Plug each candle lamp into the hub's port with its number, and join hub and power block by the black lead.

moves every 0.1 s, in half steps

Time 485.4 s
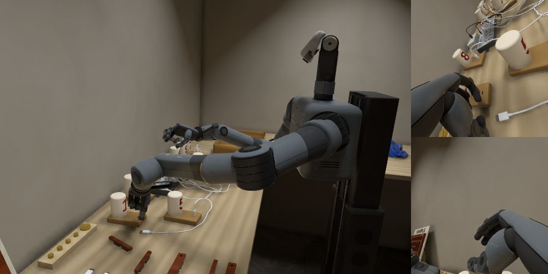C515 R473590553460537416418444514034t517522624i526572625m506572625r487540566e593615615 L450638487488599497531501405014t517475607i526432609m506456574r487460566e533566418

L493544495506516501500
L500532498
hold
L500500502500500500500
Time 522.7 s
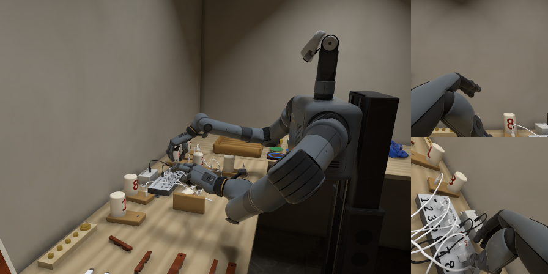C515 R472629610488599505405490471019t517529623i525565625m506565624r487540567e586602626 L489608503442546567571569514096t517511622i529397625m506395624r487460566e552563400

hold
Lt500501500
hold
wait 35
R500488500 L499508523487500495500t500490502i500503500m500506500e484504512
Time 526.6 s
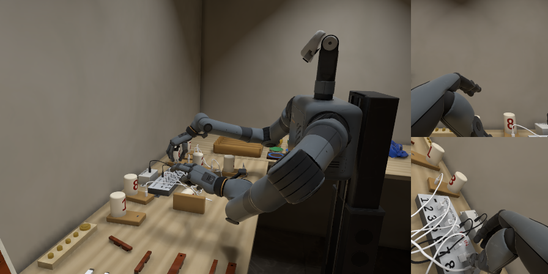C515 R472629610488599505405490471019t517529623i525565625m506565624r487540567e586602626 L489608503442546567571569514096t517513622i529397625m506393625r487460566e552563400

R500476500 L498518546475498489500m500511500e466510524
R500468500 L496522556466498485500t500492501i500503500m500505500e455510537
R500464502 L497522558459498480500i500500499m500505500e448502544
R503460503 L497522560452498478500i500498498e439496557
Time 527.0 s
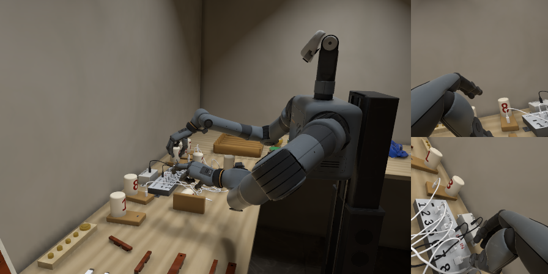C515 R472623610488599505405490471019t517529623i525565625m506565624r487540567e585600627 L488614514447567553578563499083t517503624i528406627m506401625r487460566e543564407

R508456507 L497522560448496477500e431490569
R515454513 L497522558446496477500e428484584
R525456519 L497524558443498476500t500499500i500497499e430476598
R530464524 L496524556443496476500t500499500i500501500e436474607
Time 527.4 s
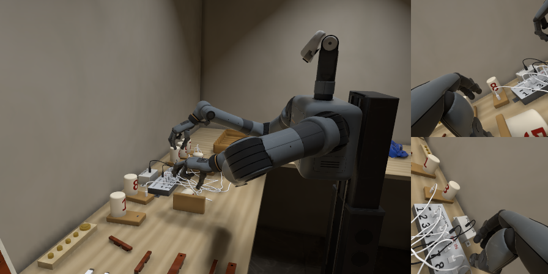C515 R475613612488599505405490471019t517529623i525565625m506565624r487540567e587597630 L488620526460589520588544480083t517503623i528402625m506404625r487460566e528561424

R532470526 L494522557446496477500t500500501e444472617
R532476526 L494524557446496477500t500501500
R530478524 L494526557445496475500
R526482523 L495528559447496475500
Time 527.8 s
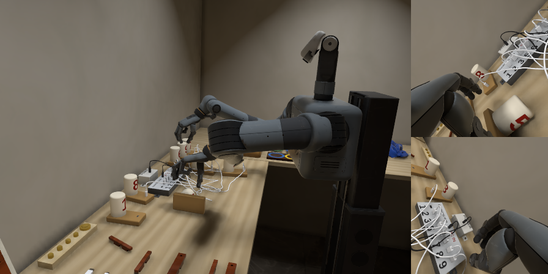C515 R482608618487599505405490471019t517529623i525565625m506565624r487540567e592595633 L487625537477595481594517470082t517503624i528404625m506404625r487460566e518557451

R525484519 L495530561448496477500
R522486518 L495530561452498480500
R518488515 L495530561457498481500
R510492508 L496528556464498484500
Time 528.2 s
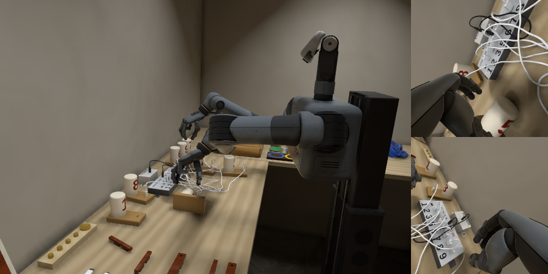C515 R486605622488599505405490471019t517529623i525565625m506565624r487540567e596594634 L487631549493584447595490472083t517503624i528404625m506404625r487460566e520559480

L497526550473498488500
L496516530485500495500
R500500498 L498504509
hold
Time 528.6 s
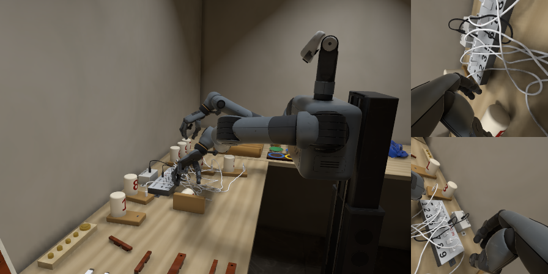C515 R487604623488599505405490471019t517529623i525565625m506565624r487540567e596594634 L487634556499576435595480475083t517503624i528404625m506404625r487460566e526563494

hold
L500500500
hold
L500502502
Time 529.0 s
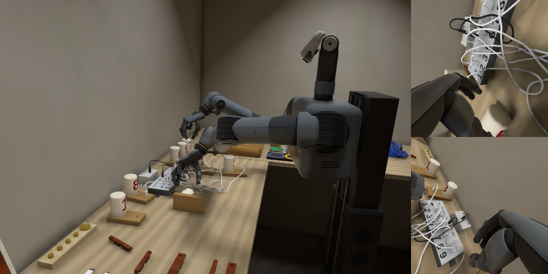C515 R487604622488599505405490471019t517529623i525565625m506565624r487540567e596594634 L486634556498577436595481474083t517503624i528404625m506404625r487460566e525563494

R500500500
hold
hold
hold
